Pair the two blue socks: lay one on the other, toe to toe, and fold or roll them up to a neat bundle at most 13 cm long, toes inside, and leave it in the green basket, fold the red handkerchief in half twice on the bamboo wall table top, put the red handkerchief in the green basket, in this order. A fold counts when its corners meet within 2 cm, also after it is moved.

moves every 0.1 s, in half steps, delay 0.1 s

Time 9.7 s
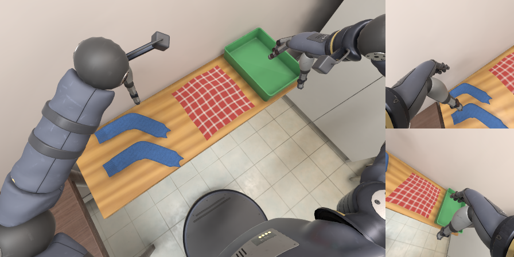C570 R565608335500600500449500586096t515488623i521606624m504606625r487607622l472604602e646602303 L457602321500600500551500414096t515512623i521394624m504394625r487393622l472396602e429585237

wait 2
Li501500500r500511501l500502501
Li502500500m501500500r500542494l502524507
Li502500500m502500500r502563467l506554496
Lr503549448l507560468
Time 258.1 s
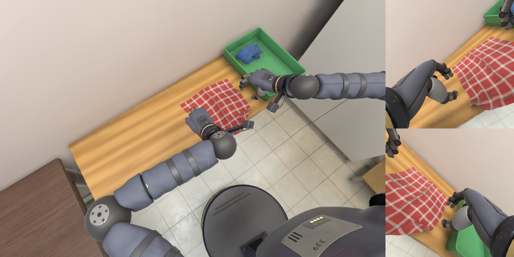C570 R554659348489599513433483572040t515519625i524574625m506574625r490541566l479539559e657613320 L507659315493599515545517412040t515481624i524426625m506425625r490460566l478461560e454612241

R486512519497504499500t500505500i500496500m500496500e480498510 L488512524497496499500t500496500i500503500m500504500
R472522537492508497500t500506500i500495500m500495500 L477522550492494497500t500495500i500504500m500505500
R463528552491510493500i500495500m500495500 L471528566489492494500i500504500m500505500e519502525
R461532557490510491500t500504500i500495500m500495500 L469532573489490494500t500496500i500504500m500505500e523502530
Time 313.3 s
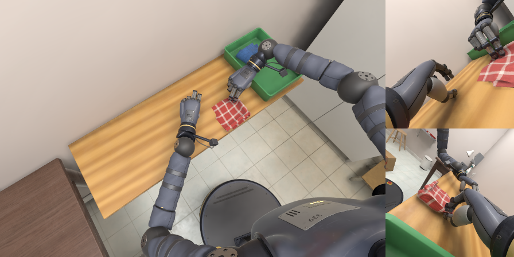C570 R543678351474593475433464435000t517536624i525551625m509552626r490543556l478542550e622622328 L503675346510568572491573432030t515476624i523431625m507430625r490460566l479461560e471667219

R502500499
hold
hold
R500496500t501529487i495487494
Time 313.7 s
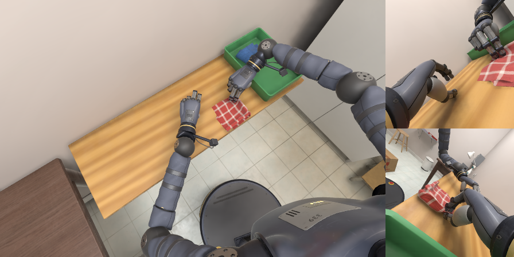C570 R544678351475593475434464434000t517536624i525551625m509552626r490543556l478542550e622622328 L503675346510568572491573432030t515476624i523431625m507430625r490460566l479461560e471667219

R500492500t500518493i497496498m497495496r500499502l500499501
Rt498496499i500513501m498513500r500497506l501499503
R501496502502500499500t498479500i501526501m499520500r500498508l501498507
R500482504508504493500t498475501i501526500m499524500r500499507l501499505
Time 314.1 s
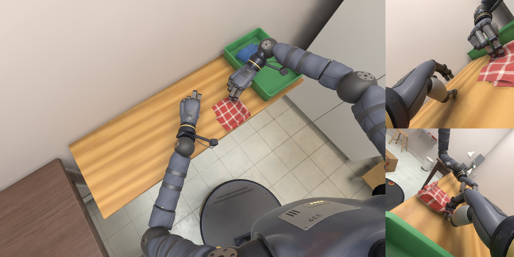C570 R543677351475593475434464434003t517538624i524554625m507555625r490542558l478541552e622622328 L503675346510568572491573432030t515476624i523431625m507430625r490460566l479461560e471667219

R500466504516508485500i499516499m499517500
R502456506518510482500t500493500m499508500r500500502l500500502e529446512
R503452503516514481500t500499500m500502500e526440511
R504452500511524485500l500500502
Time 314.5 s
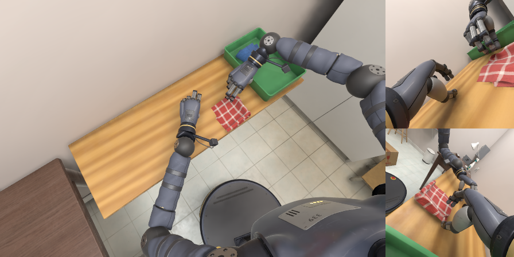C570 R544671352483597485428477435051t515514625i524579625m506579625r490541565l479540557e626614330 L503675346510568572491573432030t515476624i523431625m507430625r490460566l479461560e471667219

R507460495504534494500
R509474485500540504500
R511486474497542510500
R513494462495542515500
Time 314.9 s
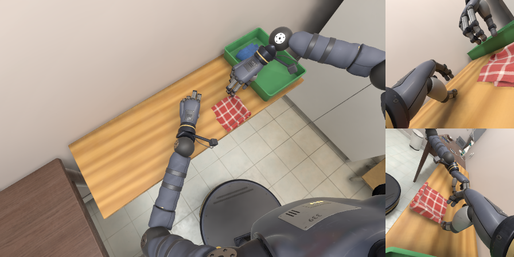C570 R545663351486599493413484453051t515514625i524580625m506579625r490541566l478540559e638606330 L503675346511568572491573432030t515476624i523431625m507430625r490460566l479461560e471667219

R513498454494544517500e583494475
R513502452494544517500e576484474
R511502452497542519500e559480476
R507502465498532516500e543474483
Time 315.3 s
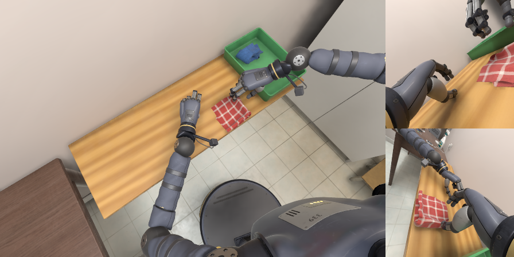C570 R548662342473596497405473485051t515514625i524580625m506579625r490541566l478540559e655604324 L503675346511568572491573432030t515476624i523431625m507430625r490460566l479461560e471667219

R504502477500522511500e520470492
R502506484501518508500e506468498
R493502473498512512500e483436505
R496504474500518511500e451400513
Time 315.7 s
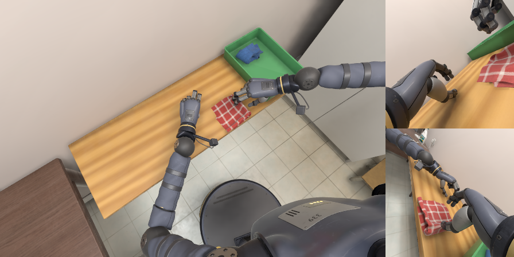C570 R549663337464593503407464504051t515514625i524580625m506579625r490541566l478540559e661598322 L503675346511568572491573432030t515476624i523431625m507430625r490460566l479461560e471667219

R504510479505532511500e442400511
R511514474506542515500e455450507
R512516465505546517500e479510511
R510516466505544517500e494554513
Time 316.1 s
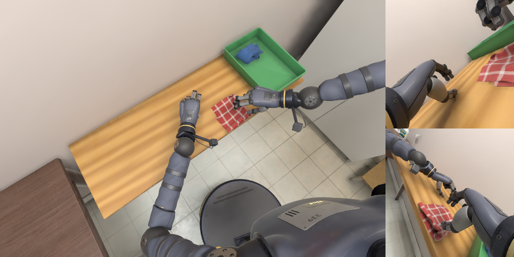C570 R548664330456589513414454522051t515514625i524580625m506579625r490541566l478540559e651581324 L503675345511568572491573432030t515476624i523431625m507430625r490460566l479461560e471667219

R506512472503534514500e501570508
R502508480504524509500e506562504
R502504488502512506500
R501502497501504502500
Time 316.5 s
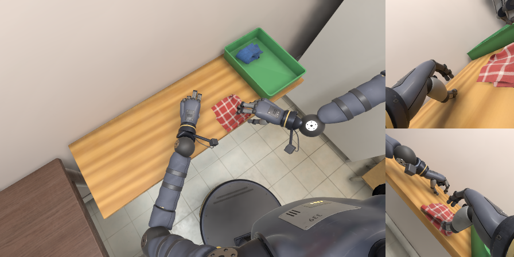C570 R550667325452583528428445542051t515514625i524580625m506579625r490541566l478540559e651593326 L504675346510568572491573432030t515476624i523431625m507430625r490460566l479461560e471667219

hold
hold
R495488504498490496500t500505500i500495500m500495500e515488494
R489476511497480493500t500512500i500488500m500488500
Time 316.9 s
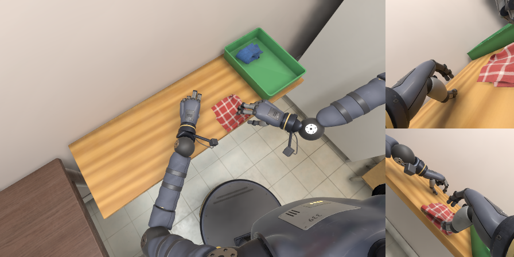C570 R550667324452583528428445542050t515514625i524580625m506579625r490541566l478540559e651595326 L503675346511568572491573432030t515476624i523431625m507430625r490460566l479461560e471667219

R488470513496476491500t500501500i500498500m500498500
R486468514495474489500t501509498i499496499m500497499r500500499
R486466512495472489500t500503500i500496500m500496500r500499501
R486468514495472489500i500496500m500496500
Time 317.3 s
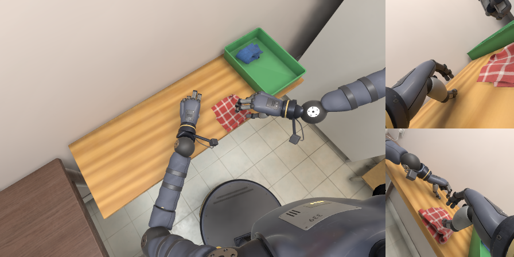C570 R547660327454587517418451529034t515523624i524572625m506572625r490541565l478540559e654586324 L503675346510568572491573432030t515476624i523431625m507430625r490460566l479461560e471667219

R490472513496476491500t500502500i500496500m500497500r500500501
R490478508497482493500t501509498i499496499m500496499r500500499
R495488504498490496500t500502500i500499500m500499500r500501500l500499500
R498496501t500507499i500498500m500497500r500500499
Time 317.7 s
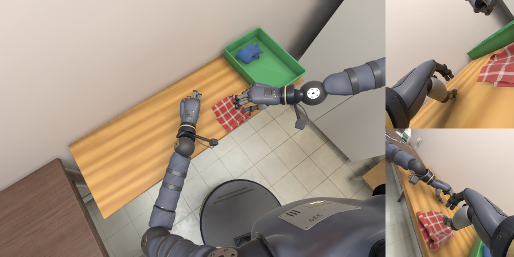C570 R545655329458590508411457516023t516529623i523566625m506567625r490540566l478540559e653578323 L503675346510568572491573432030t515476624i523431625m507430625r490460566l479461560e471667219

Rt499497501i500502501m500501501r500500501
Ri500501501
Ri500501500
R498500496
R496498491498496501500
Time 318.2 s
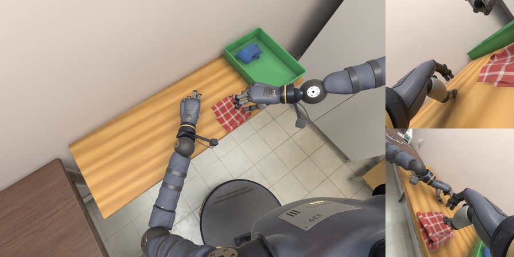C570 R545655329458591507411457516025t515527624i523568626m506567625r490540567l478539559e653578323 L503675346510568572491573432030t515476624i523431625m507430625r490460566l479461560e471667219

R494498481494492500500r500500499e498502501
R493496473492490501500e496504502
R489496463490486502500e499510503
R490498454488484503500e502516504
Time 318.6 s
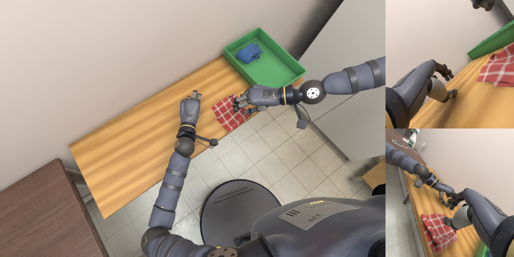C570 R544654325457590502410458513026t515527624i523567625m506567625r490540566l478539559e653579323 L503675346510568572491573432030t515476624i523431625m507430625r490460566l479461560e471667219

R492500449487482501500
R496500448488482496500
R500504448489482494500
R504506451490482491500e502526504
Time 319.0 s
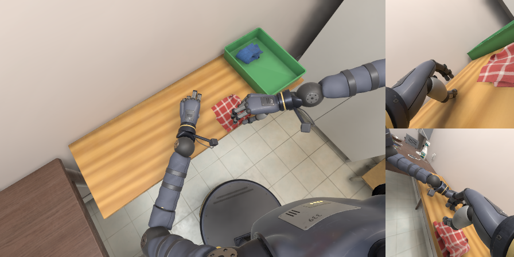C570 R542654314458590488409459505026t515527624i523567625m506567626r490540566l478539559e653583324 L503675346510568572491573432030t515476624i523431625m507430625r490460566l479461560e471667219

R509510458490484487500e503532503
R511514469494490485500e505532502
R511518478498496484500e505536502
R511518489501502482500e507532501
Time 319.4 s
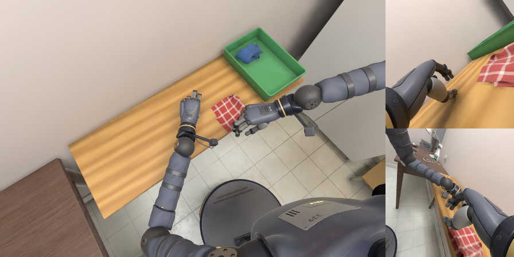C570 R544656304469592478406467497026t515527624i523567625m506567626r490540566l478539559e654588325 L503675346510568572491573432030t515476624i523431625m507430625r490460566l479461560e471667219

R510518503506506483500e503526501
R507516517509512485500e506530500
R502512527510520487500e506532500
R499506535511524491500e504524500
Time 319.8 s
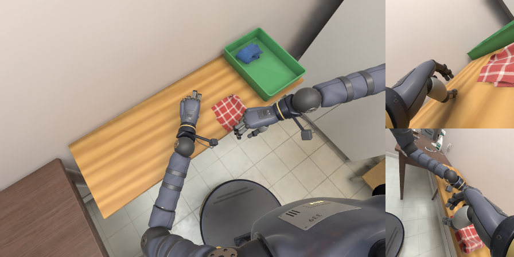C570 R546661304480596483402479500026t515527624i523567625m506567626r490540566l478539559e655595325 L503675346510568572491573432030t515476624i523431625m507430625r490460566l479461560e471667219

R498500542513528495500
R497494545514530498500
R495488545514530503500
R494486543511528506500
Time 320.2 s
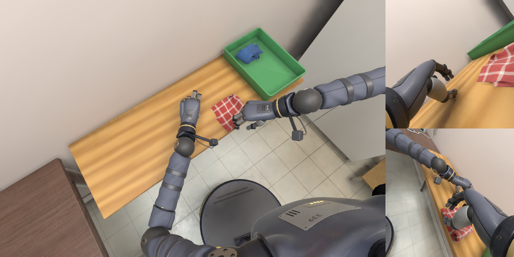C570 R546661314482598496403483519026t515527624i523567625m506567626r490540566l478539559e656600325 L503675346510568572491573432030t515476624i523431625m507430625r490460566l479461560e471667219

R494486539510524509500
R496484534509522507500e499510498
R496486528507518506500e500504500
R497488519507512506500e502506499
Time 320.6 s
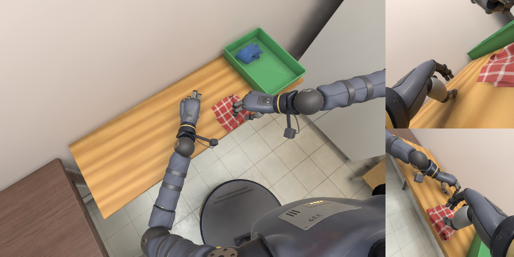C570 R545658323478597507410476536026t515527624i523567625m506567626r490540566l478539559e657604324 L503675346510568572491573432030t515476624i523431625m507430625r490460566l479461560e471667219

R500494511504508505500e504504498
R500498504e502504499
hold
hold
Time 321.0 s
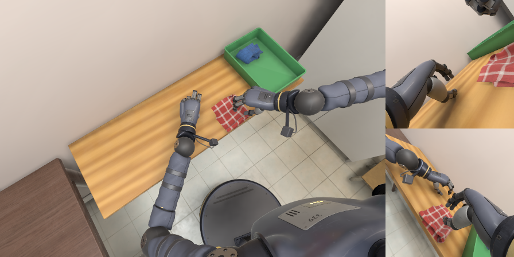C570 R544656326475596512413472541026t515527624i523567625m506567626r490540566l478539559e657605324 L503675346510568572491573432030t515476624i523431625m507430625r490460566l479461560e471667219

hold
R500512494498512496500
R498526490498524494500
R497534486496530495500
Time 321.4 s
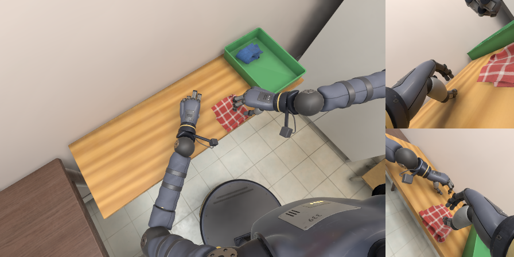C570 R544657326476596512414474544026t515527624i523567625m506567626r490540566l478539559e656606324 L503675346510568572491573432030t515476624i523431625m507430625r490460566l479461560e471667219

R497538486496532495500
R497538486497534493500
R497536488497532493500
R498532490497524497500e465524504
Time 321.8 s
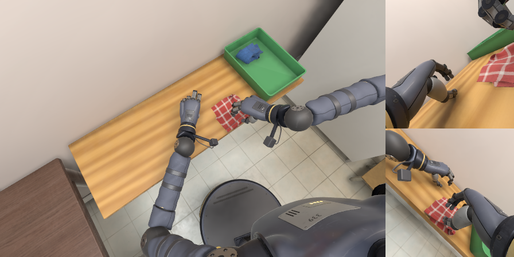C570 R544665323484598514426479564026t515527624i523567625m506567626r490540566l478539559e647616326 L503675346510568572491573432030t515476624i523431625m507430625r490460566l479461560e471667219

R500526494497516499500
R501526497498508496500
R499530498498504496500
R500530500499504498500
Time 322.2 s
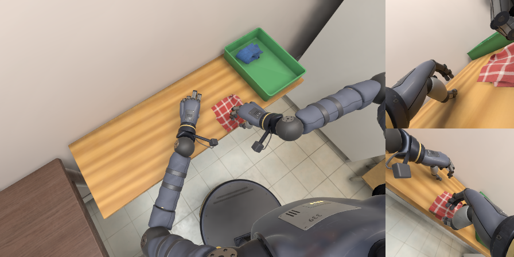C570 R544672322488598514435482574026t515527624i523567625m506567626r490540566l478539559e641620326 L503675346510568572491573432030t515476624i523431625m507430625r490460566l479461560e471667219

R500528500
R500516500500502500500
hold
R500500500
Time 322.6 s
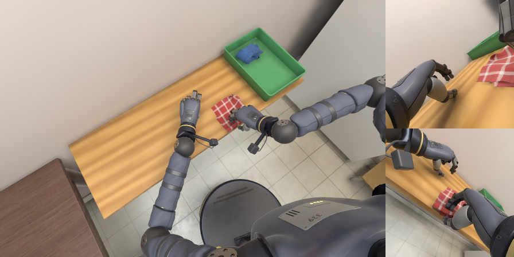C570 R544677322489598513437483575026t515527624i523567625m506567626r490540566l478539559e640624325 L503675346510568572491573432030t515476624i523431625m507430625r490460566l479461560e471667219

hold
Rt500505500i500497500m500495500
Ri500496500
Rt500505500i500496500m500494500
Rt500505500i500496500m500494500
Rt500504500i500496500m500494500
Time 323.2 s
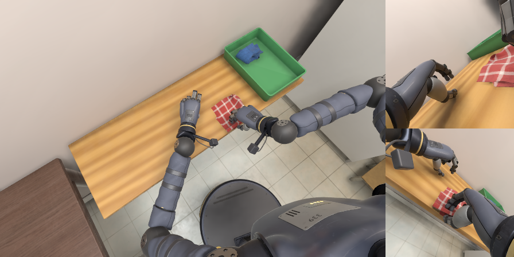C570 R544677322489598513437483576017t515531624i523564625m506562626r490540566l478539559e640624325 L503675346510568572491573432030t515476624i523431625m507430625r490460566l479461560e471667219

Rt500505500i500496500m500494500
Rt500505500i500496500m500494500
Rt500505500i500495500m500494499
Rt500505500i500495500m500494499
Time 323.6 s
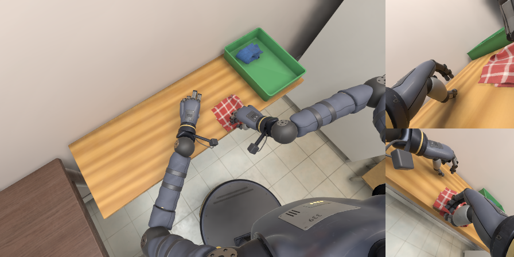C570 R544677322489598513437483576005t515537625i523559625m506555626r490540566l478539559e640624325 L503675346510568572491573432030t515476624i523431625m507430625r490460566l479461560e471667219

Rt500505500i500495500m500494500
Rt500507500i500495500
Ri500494499
Rt500503499i500493499
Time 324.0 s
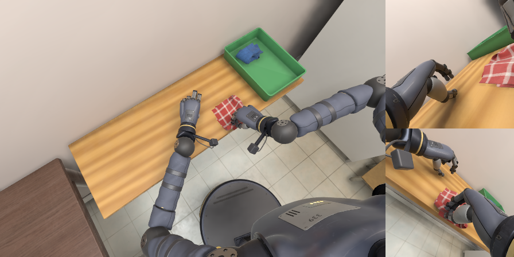C570 R544677322489598514437483576000t515538626i524555626m507551627r490540566l478539559e640624325 L503675346510568572491573432030t515476624i523431625m507430625r490460566l479461560e471667219

Rt500507498i499496499m499494497
Rt501516496i498495498m499492496r500500499
Rt501522493i497494497m499490494r500500497l501501498
Rt502525492i497492497m499488494l501501497
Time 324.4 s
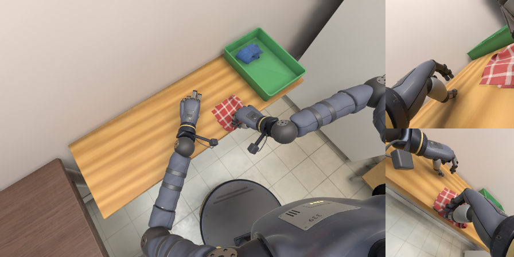C570 R544677322489598514437483576000t515538627i524552626m507551628r490540566l478539559e640624325 L503675346510568572491573432030t515476624i523431625m507430625r490460566l479461560e471667219

Rr500500497
Ri498490496r500500497l501500498
Rr500500497l500500498
Rr500500497l500500498
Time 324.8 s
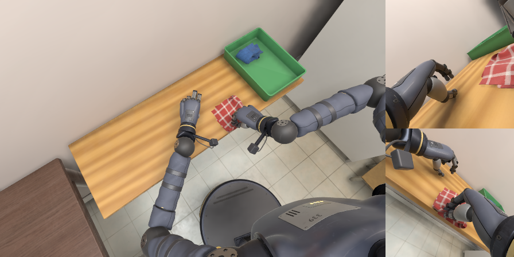C570 R544677322489598514437483576000t516540626i524554626m509552628r490540562l479540556e640624325 L503675346510568572491573432030t515476624i523431625m507430625r490460566l479461560e471667219

Rr500500497l500500498
R501494502l500501498
R504486505r500501498l500501498
R509486507l500501498
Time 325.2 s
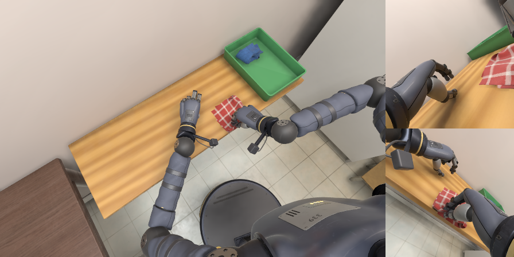C570 R544677322489598513437483576000t516540626i525554626m509552628r490540558l479540553e641624325 L503675346510568572491573432030t515476624i523431625m507430625r490460566l479461560e471667219

R515492509500502500500
R515496511500504500500r499501499l500501499
R515498511500504500500
R517500510r500501499
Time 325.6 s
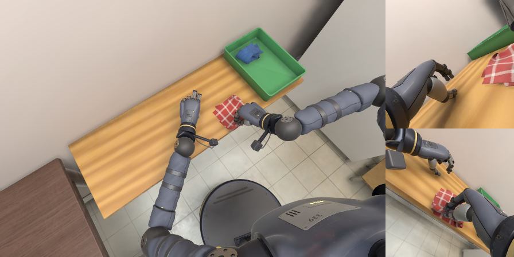C570 R547675324489598514438483576000t516540626i525554626m509552628r490541557l478541551e644622325 L503675346510568572491573432030t515476624i523431625m507430625r490460566l479461560e471667219

R516502508500502500500r500502499e516492498
R511502506
R503500503500502500500
hold
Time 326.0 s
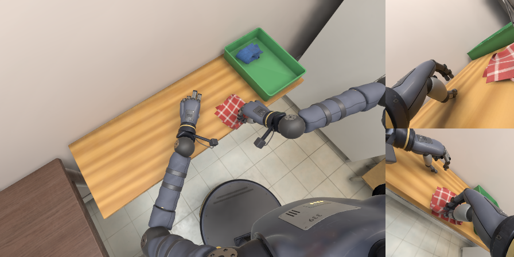C570 R550675326489598514439483577000t516540626i525554626m509552628r490543556l478542551e647621324 L503675346510568572491573432030t515476624i523431625m507430625r490460566l479461560e471667219

hold
R501500502503508501500
R503500503503518503500
R503500503503520503500
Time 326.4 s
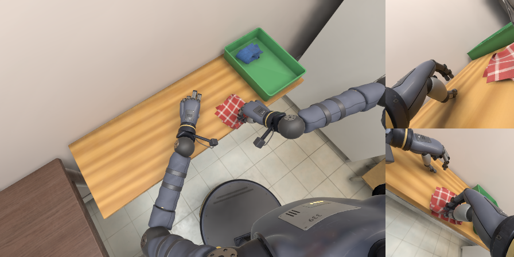C570 R550675326490598515442482579000t516540626i525554626m509552628r490543556l478542551e646622325 L503675346510568572491573432030t515476624i523431625m507430625r490460566l479461560e471667219

R502498504505520502500
R502498504505522502500
R503500503504522500500
R503502503505520502500e477510501
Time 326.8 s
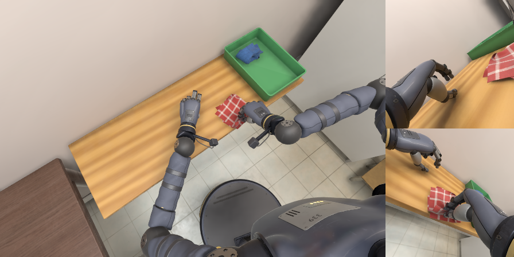C570 R550675327490598520455478587000t516540626i525553626m509552628r490543556l478542551e642626324 L503675346510568572491573432030t515476624i523431625m507430625r490460566l479461560e471667219

R503504503508518503500
R503510503510516503500
R505512502510514504500
R503508501508508503500
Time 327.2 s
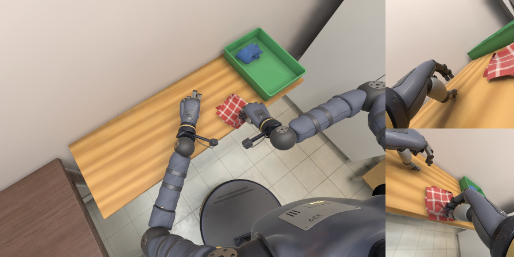C570 R551676328491596526468473591000t516540626i525553626m509552628r490543556l478542551e638629324 L503675346510568572491573432030t515476624i523431625m507430625r490460566l479461560e471667219

hold
hold
hold
R502500499497490497500
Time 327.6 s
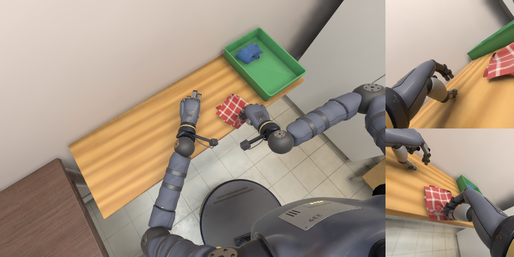C570 R552677328491595530472469591000t516540626i525553626m509552628r490543556l478542551e637631323 L503675346510568572491573432030t515476624i523431625m507430625r490460566l479461560e471667219

R502500499494478496500
R502500499492472497500
R502500499490470496500
R501500497490470496500e534466504
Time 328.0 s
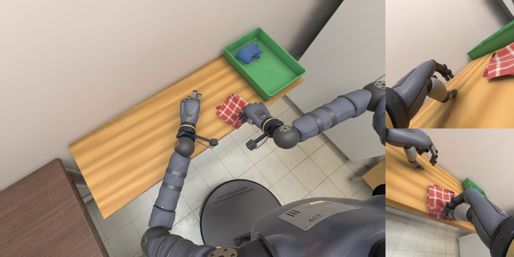C570 R552677328490597524457474586000t516540626i525553626m509552628r490543556l478542551e642627324 L503675346511568572491573432030t515476624i523431625m507430625r490460566l479461560e471667219

R499500498491470495500
R500500500492474497500
R500500500492478497500
R502500499495486498500
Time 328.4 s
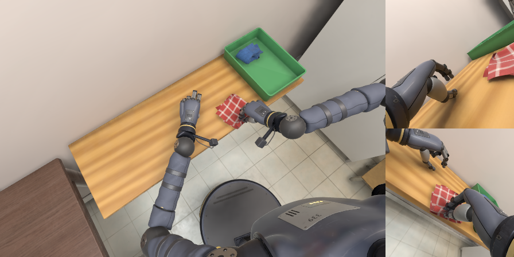C570 R552677327489598515439481577000t516540626i525553626m509552628r490543556l478542551e649621324 L503675346511568572491573432030t515476624i523431625m507430625r490460566l479461560e471667219

R500500500
hold
hold
Rt500523492m496487493
Rt500514495i498497498m497495495r500499502l500499501
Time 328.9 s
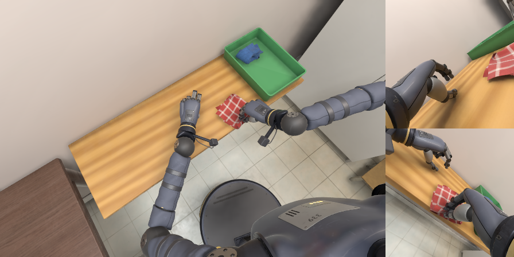C570 R552677327489599513435483574000t516540626i525553626m509552628r490543556l478542551e651619324 L503675346510568572491573432030t515476624i523431625m507430625r490460566l479461560e471667219

Rt499497498i500510500m499508497r500499504l500499503
Rt500486498i500512499m499516498r500497507l501498507
Rt500481499i499516500m499517499r500498507l501499504
Ri499510500m499511500r500499505
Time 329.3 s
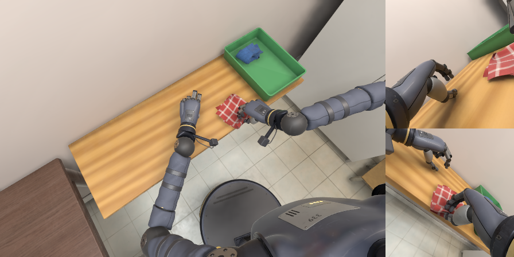C570 R552677327489599513436483575016t515533625i524563625m507564626r490541562l478540556e651619324 L503675346510568572491573432030t515476624i523431625m507430625r490460566l479461560e471667219

Rt500494500l500500502
Rr500500502
hold
Rm500499500l500500501
R500496500503500501500i500499500
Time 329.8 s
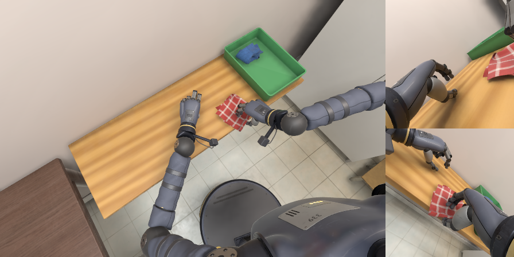C570 R552677327489599513436483575033t515523625i523571626m506571626r490540566l478540559e651619324 L503675346510568572491573432030t515476624i523431625m507430625r490460566l479461560e471667219

R502482499503498503500
R501468497507496506500
R503464497510494509500
R504468498511492511500e523488493
